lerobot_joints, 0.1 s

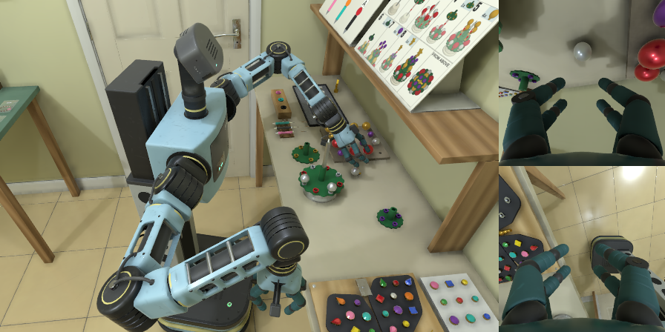R joints 135 96 -108 118 -81 116 24, 336 -422 939, 0 0 -100, -100 -1 0, 36, tips 19 -26 131, 19 26 131, -19 26 131, -19 -26 131. L joints 115 55 -119 118 -122 51 157, 571 185 868, 68 -12 -72, 17 98 0, 46, tips 19 31 131, 19 -31 131, -19 -31 131, -19 31 131. Torso joints 544. Base. Camera 340 -765 1601, -13 74 -65, 99 17 0
{"right_j1.pos": 135.1, "right_j2.pos": 95.8, "right_j3.pos": -108.3, "right_j4.pos": 118.2, "right_j5.pos": -80.7, "right_j6.pos": 115.6, "right_j7.pos": 24.4, "right_grip.pos": 32, "right_thumb_x.pos": 18.6, "right_thumb_y.pos": -25.8, "right_thumb_z.pos": 130.9, "right_index_x.pos": 18.6, "right_index_y.pos": 26.2, "right_index_z.pos": 131.0, "right_middle_x.pos": -18.6, "right_middle_y.pos": 25.8, "right_middle_z.pos": 130.9, "right_ring_x.pos": -18.6, "right_ring_y.pos": -25.8, "right_ring_z.pos": 130.8, "left_j1.pos": 115.2, "left_j2.pos": 55.4, "left_j3.pos": -119.5, "left_j4.pos": 117.6, "left_j5.pos": -122.3, "left_j6.pos": 51.1, "left_j7.pos": 156.8, "left_grip.pos": 41, "left_thumb_x.pos": 18.6, "left_thumb_y.pos": 30.8, "left_thumb_z.pos": 131.1, "left_index_x.pos": 18.6, "left_index_y.pos": -31.1, "left_index_z.pos": 131.3, "left_middle_x.pos": -18.6, "left_middle_y.pos": -31.0, "left_middle_z.pos": 131.1, "left_ring_x.pos": -18.6, "left_ring_y.pos": 31.0, "left_ring_z.pos": 131.1, "t1.pos": 544.4, "forward.pos": 0.0, "left.pos": 0.0, "turn_left.pos": 0.0}

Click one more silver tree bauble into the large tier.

{"right_j1.pos": 135.2, "right_j2.pos": 95.8, "right_j3.pos": -108.3, "right_j4.pos": 118.2, "right_j5.pos": -80.7, "right_j6.pos": 115.7, "right_j7.pos": 24.4, "right_grip.pos": 32, "right_thumb_x.pos": 18.6, "right_thumb_y.pos": -25.7, "right_thumb_z.pos": 130.9, "right_index_x.pos": 18.6, "right_index_y.pos": 26.0, "right_index_z.pos": 131.0, "right_middle_x.pos": -18.6, "right_middle_y.pos": 25.5, "right_middle_z.pos": 131.1, "right_ring_x.pos": -18.6, "right_ring_y.pos": -25.7, "right_ring_z.pos": 130.9, "left_j1.pos": 114.8, "left_j2.pos": 55.5, "left_j3.pos": -119.1, "left_j4.pos": 117.7, "left_j5.pos": -122.8, "left_j6.pos": 51.3, "left_j7.pos": 157.2, "left_grip.pos": 41, "left_thumb_x.pos": 18.6, "left_thumb_y.pos": 30.8, "left_thumb_z.pos": 131.1, "left_index_x.pos": 18.6, "left_index_y.pos": -32.0, "left_index_z.pos": 130.9, "left_middle_x.pos": -18.6, "left_middle_y.pos": -30.7, "left_middle_z.pos": 130.8, "left_ring_x.pos": -18.6, "left_ring_y.pos": 31.0, "left_ring_z.pos": 130.9, "t1.pos": 544.3, "forward.pos": 0.0, "left.pos": 0.1, "turn_left.pos": 0.0}
